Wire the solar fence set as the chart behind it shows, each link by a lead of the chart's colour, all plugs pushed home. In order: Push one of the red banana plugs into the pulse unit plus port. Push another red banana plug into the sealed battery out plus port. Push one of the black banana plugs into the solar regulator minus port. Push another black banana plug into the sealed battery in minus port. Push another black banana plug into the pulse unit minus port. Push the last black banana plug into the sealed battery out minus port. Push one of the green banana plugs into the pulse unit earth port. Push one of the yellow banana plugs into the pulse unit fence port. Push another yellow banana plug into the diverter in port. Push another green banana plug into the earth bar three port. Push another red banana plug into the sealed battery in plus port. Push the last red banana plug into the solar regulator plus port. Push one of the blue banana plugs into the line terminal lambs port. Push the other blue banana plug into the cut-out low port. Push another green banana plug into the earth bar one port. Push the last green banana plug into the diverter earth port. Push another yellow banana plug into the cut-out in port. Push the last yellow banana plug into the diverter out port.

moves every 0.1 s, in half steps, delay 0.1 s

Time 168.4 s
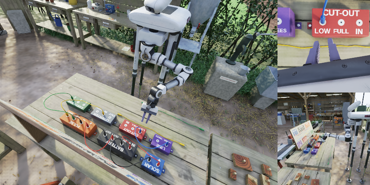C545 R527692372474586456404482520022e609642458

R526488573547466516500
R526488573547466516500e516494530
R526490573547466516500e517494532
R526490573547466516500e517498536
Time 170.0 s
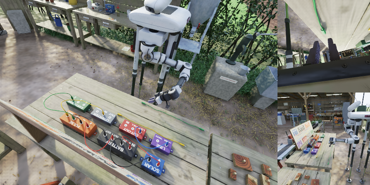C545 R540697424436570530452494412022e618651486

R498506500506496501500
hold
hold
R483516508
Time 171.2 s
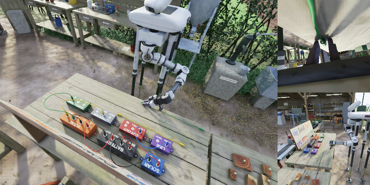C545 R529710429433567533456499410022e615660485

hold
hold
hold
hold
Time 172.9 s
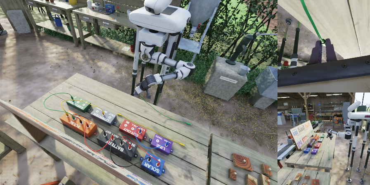C545 R507682429468590528426494433012e609633457

R375496500465536479500
R372498498465536481500e350438380
R372500496465536483500e338438400
R372502496464536485500e331444421
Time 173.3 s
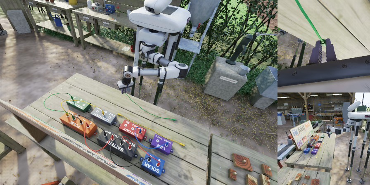C545 R481681429487599510411493456012e583619429

R372502496462536487500e330452443
R372500496462536489500e333462461
R374500496462536491500e339470478
R374502494463536493500e348474493
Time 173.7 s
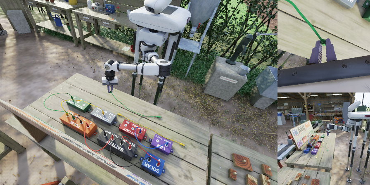C545 R455681428496599486402494482012e548609416

R373504486461536495500e357482506
R374506477461536497500e371488514
R378512465462536501500e389500518
R386518451462538501500e409508517
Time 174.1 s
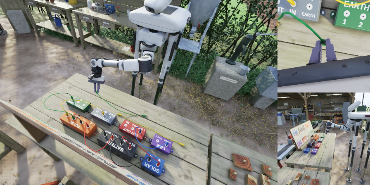C545 R429681425493592462400496509012e518605417

R406524438462538503500e439516511
R428528433464538505500e466516505
R455528438471532506500
R472522447477526505500
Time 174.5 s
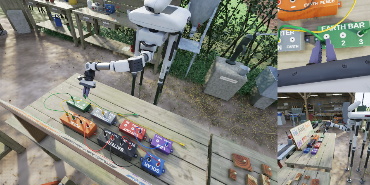C545 R411686414478579444406499535012e504607419

R491514465486514502500
hold
hold
hold
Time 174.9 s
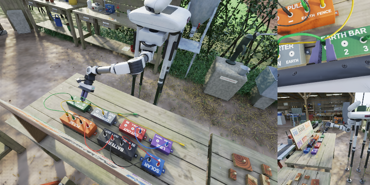C545 R408688409471574439410501543012e504609419

hold
hold
R500502498
hold
hold
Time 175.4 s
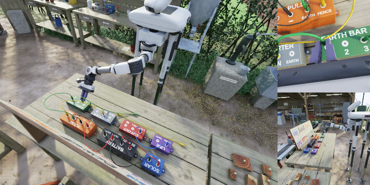C545 R408688408472574439410501543012e504609419

hold
R501520510
R502538516e488518500
R499538508e488518500
R495522495e496512499
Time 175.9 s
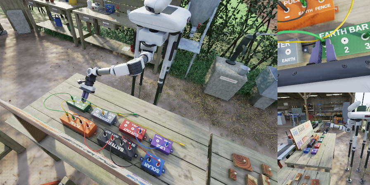C545 R409693410472574439410501543012e503611418

R497514494e498510498
R500514500e500510498
R500512500500500500500e496504501
Re498502500
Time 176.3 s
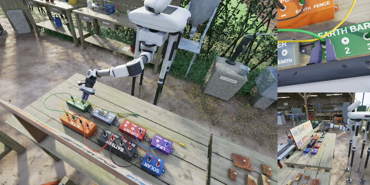C545 R408695409471574439410500543012e502614418

hold
hold
R500512500
R500522500
R500528500
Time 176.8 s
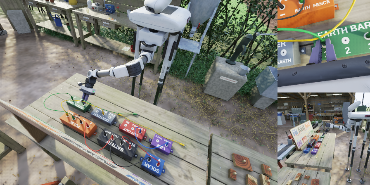C545 R408697409471574439410500543012e501614418

R500530500
R500526500
hold
hold
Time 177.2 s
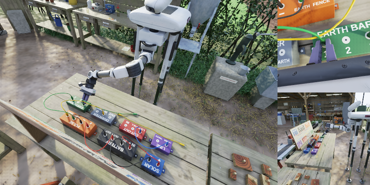C545 R408698409471572438410500543012e501616418

R500512500
R500502502506500497510
R500498502e500490502
hold
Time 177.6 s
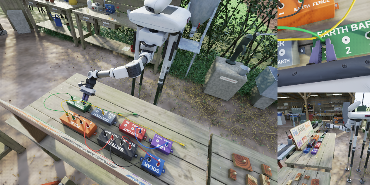C545 R408698409471573439410500543012e501616418

hold
hold
hold
R502498502
